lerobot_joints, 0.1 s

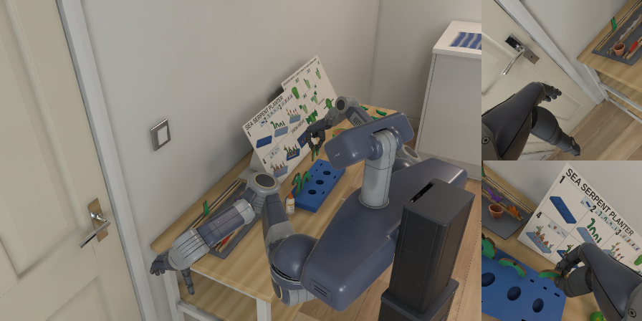R joints 63 80 -59 55 80 -77 -28, 581 -491 919, -1 1 -100, 97 25 -1, 1, tips 15 37 124, 24 53 125, 6 54 125, -10 43 56, -22 42 51. L joints -26 98 76 121 -66 -101 -91, 398 339 951, 0 0 -100, -100 0 0, 96, tips 15 12 123, 21 -106 124, 4 -106 125, -13 -107 122, -28 -104 102. Torso joints 467. Base. Camera -373 765 1891, 63 -55 -55, -69 -72 -5
{"right_j1.pos": 62.9, "right_j2.pos": 79.7, "right_j3.pos": -58.6, "right_j4.pos": 55.4, "right_j5.pos": 80.5, "right_j6.pos": -76.7, "right_j7.pos": -28.5, "right_grip.pos": 1, "right_thumb_x.pos": 15.1, "right_thumb_y.pos": 37.4, "right_thumb_z.pos": 123.6, "right_index_x.pos": 23.8, "right_index_y.pos": 53.4, "right_index_z.pos": 125.4, "right_middle_x.pos": 5.9, "right_middle_y.pos": 54.2, "right_middle_z.pos": 125.1, "right_ring_x.pos": -10.0, "right_ring_y.pos": 43.1, "right_ring_z.pos": 55.7, "right_little_x.pos": -22.0, "right_little_y.pos": 41.8, "right_little_z.pos": 51.0, "left_j1.pos": -25.9, "left_j2.pos": 97.7, "left_j3.pos": 76.1, "left_j4.pos": 121.4, "left_j5.pos": -66.5, "left_j6.pos": -100.5, "left_j7.pos": -91.3, "left_grip.pos": 100, "left_thumb_x.pos": 15.1, "left_thumb_y.pos": 12.0, "left_thumb_z.pos": 123.1, "left_index_x.pos": 21.1, "left_index_y.pos": -105.7, "left_index_z.pos": 124.2, "left_middle_x.pos": 4.0, "left_middle_y.pos": -106.2, "left_middle_z.pos": 125.3, "left_ring_x.pos": -12.5, "left_ring_y.pos": -106.9, "left_ring_z.pos": 121.6, "left_little_x.pos": -28.1, "left_little_y.pos": -104.4, "left_little_z.pos": 102.2, "t1.pos": 467.3, "forward.pos": 0.0, "left.pos": 0.0, "turn_left.pos": 0.0}

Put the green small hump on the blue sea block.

{"right_j1.pos": 63.5, "right_j2.pos": 74.8, "right_j3.pos": -59.5, "right_j4.pos": 55.6, "right_j5.pos": 78.1, "right_j6.pos": -73.4, "right_j7.pos": -30.8, "right_grip.pos": 0, "right_thumb_x.pos": 16.2, "right_thumb_y.pos": 50.4, "right_thumb_z.pos": 118.6, "right_index_x.pos": 22.4, "right_index_y.pos": 46.4, "right_index_z.pos": 122.3, "right_middle_x.pos": 6.1, "right_middle_y.pos": 48.5, "right_middle_z.pos": 122.0, "right_ring_x.pos": -10.1, "right_ring_y.pos": 43.3, "right_ring_z.pos": 55.6, "right_little_x.pos": -21.6, "right_little_y.pos": 41.8, "right_little_z.pos": 50.9, "left_j1.pos": -25.9, "left_j2.pos": 97.7, "left_j3.pos": 76.1, "left_j4.pos": 121.4, "left_j5.pos": -66.4, "left_j6.pos": -100.5, "left_j7.pos": -91.3, "left_grip.pos": 100, "left_thumb_x.pos": 15.1, "left_thumb_y.pos": 12.0, "left_thumb_z.pos": 123.1, "left_index_x.pos": 21.1, "left_index_y.pos": -105.7, "left_index_z.pos": 124.2, "left_middle_x.pos": 4.0, "left_middle_y.pos": -106.2, "left_middle_z.pos": 125.3, "left_ring_x.pos": -12.5, "left_ring_y.pos": -106.9, "left_ring_z.pos": 121.6, "left_little_x.pos": -28.1, "left_little_y.pos": -104.4, "left_little_z.pos": 102.2, "t1.pos": 467.3, "forward.pos": -0.1, "left.pos": -0.2, "turn_left.pos": 0.0}
